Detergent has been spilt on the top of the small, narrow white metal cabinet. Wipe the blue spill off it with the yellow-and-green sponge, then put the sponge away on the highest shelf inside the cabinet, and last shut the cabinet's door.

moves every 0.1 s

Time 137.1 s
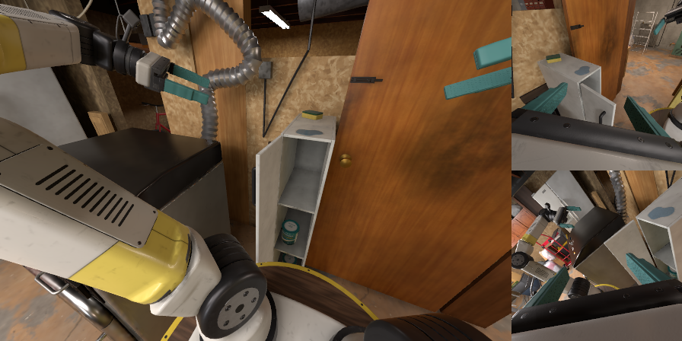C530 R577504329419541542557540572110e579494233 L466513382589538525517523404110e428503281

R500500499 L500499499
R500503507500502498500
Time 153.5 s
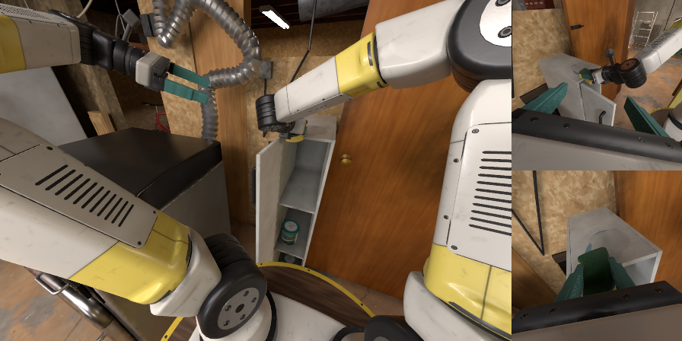C530 R539552417547541579586500449046e563492303 L466513382589538525517523404110e429503281

R509502517
R509501517
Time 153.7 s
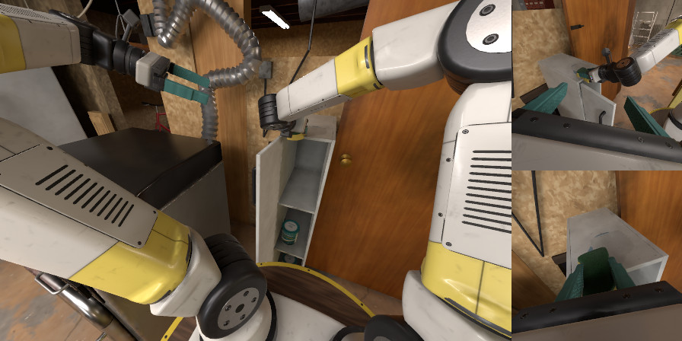C530 R541552422547541579586500449046e563493305 L466513382589538525517523404110e429503281

R509501517
R508501516
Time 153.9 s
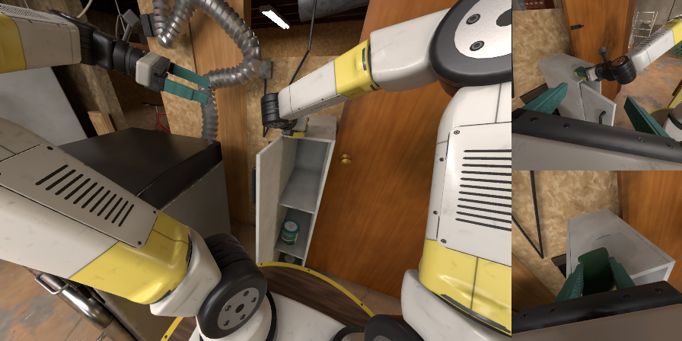C530 R543552426547541579586500449046e563494307 L466513382589538525517523404110e429503281

R508502516
R509502517
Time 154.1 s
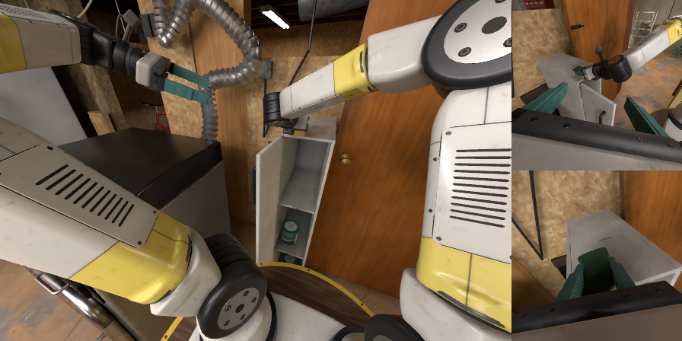C530 R544552430546541579586500449046e563496309 L466513382589538525517523404110e429503281

R509501516
R508501515
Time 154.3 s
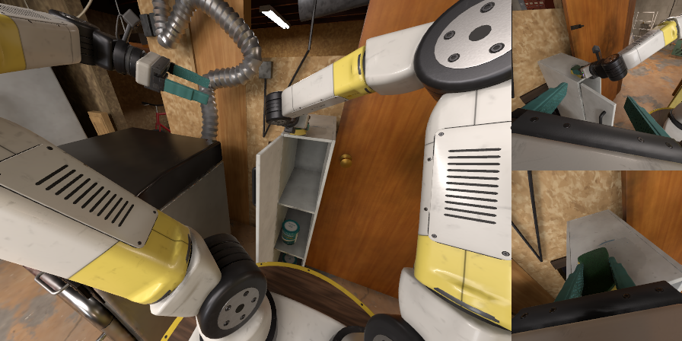C530 R546552433547541579586500449046e564497312 L466513382589538525517523404110e429503281

R507501514
R507502513
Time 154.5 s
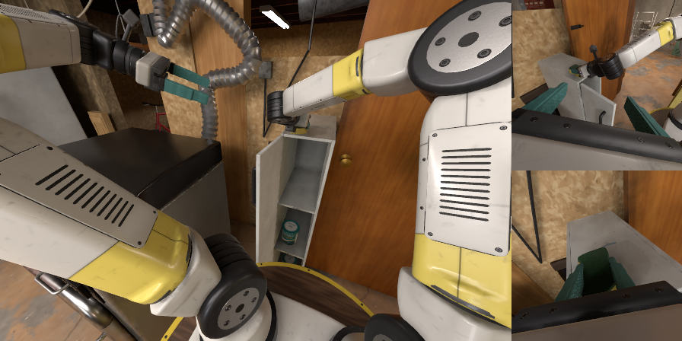C530 R547552437547541579586500449046e564498314 L466513382589538525517523404110e429503281

R507502512
R507501512
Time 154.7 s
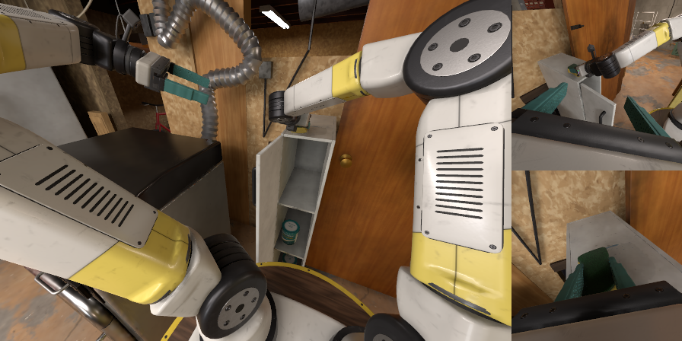C530 R548552439547541579586500449046e564499315 L466513382589538525517523404110e429503281

R507501512e504508511
R506501512
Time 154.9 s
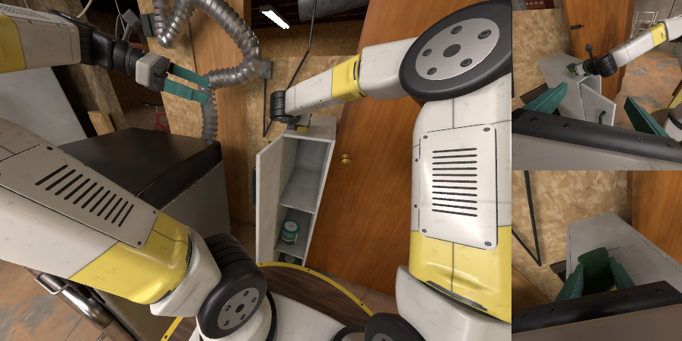C530 R550552442547541579586500449046e565500317 L466513382589538525517523404110e429503281

R507501512
R506501512
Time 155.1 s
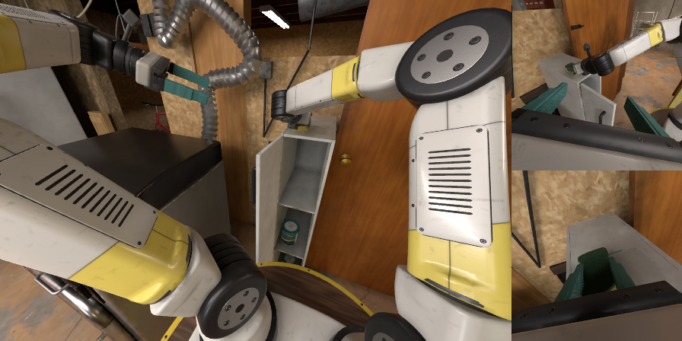C530 R551552445547541579586500449046e565501319 L466513382589538525517523404110e429503281

R506502512
R507501512
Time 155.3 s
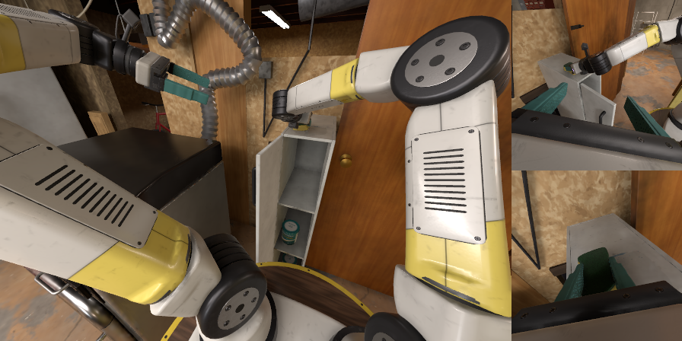C530 R552552448546541579586500449046e566503321 L466513382589538525517523404110e429503281

R507501512
R508502511
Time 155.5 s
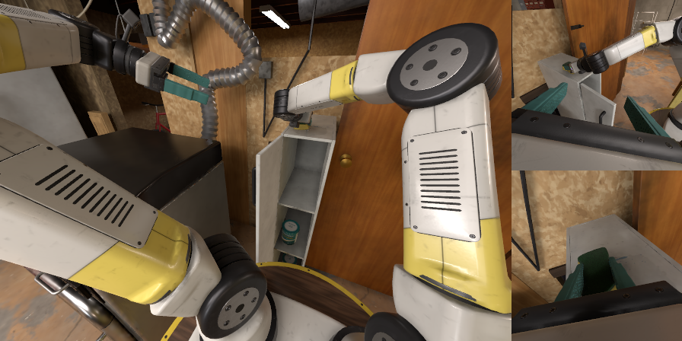C530 R553552451547541579586499449046e566504323 L466513382589538525517523404110e429503281

R509502508
R512501504
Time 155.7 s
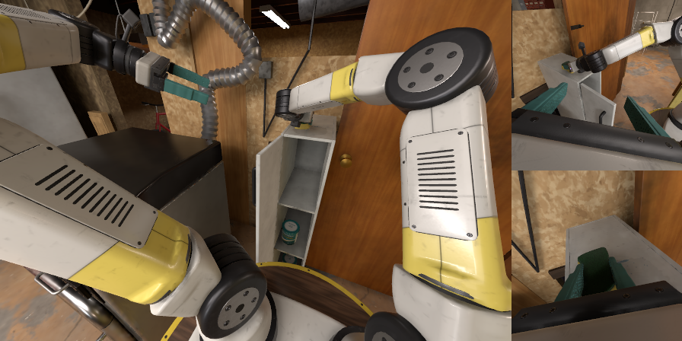C530 R555552452546541579586500449046e566505324 L466513382589538525517523404110e429503281

R513501501
R513502498
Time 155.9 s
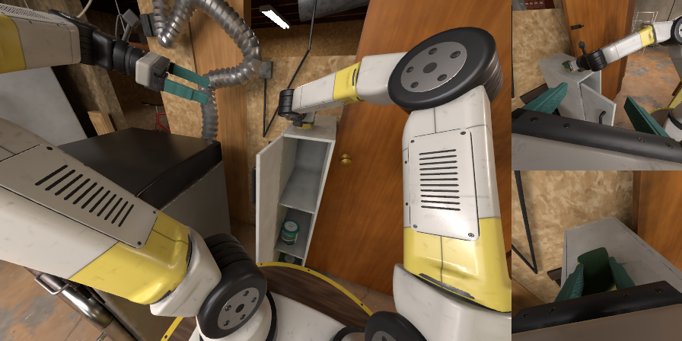C530 R557552453546541579586500449046e567505324 L466513381589538525517523404110e429503281

R512502495
R513501494
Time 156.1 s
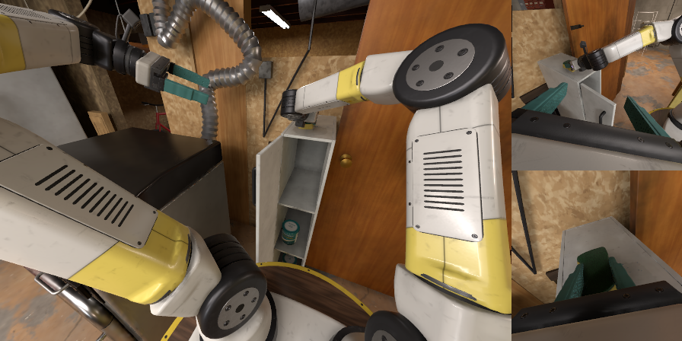C530 R560552452546540579586500450046e568504322 L466513381589538525517523404110e429503281

R514501494
R513502494
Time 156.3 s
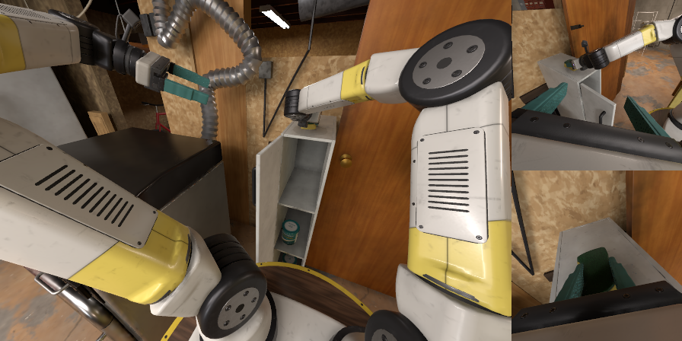C530 R562552451546540579586500450046e569503321 L466513381589538525517523404110e429503281

R512502494
R513501494
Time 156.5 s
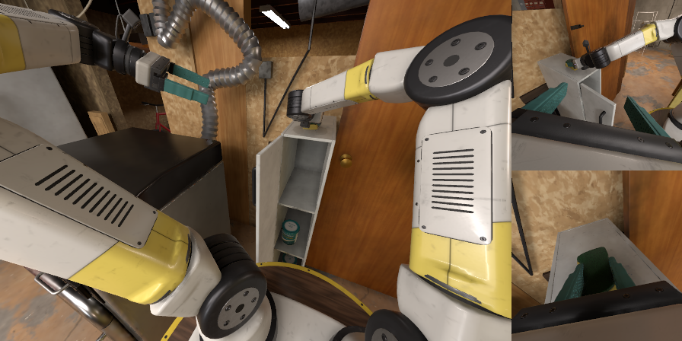C530 R564552450546540579586500450046e570503320 L466513381589538525517523404110e429503281

R513501493
R512502493
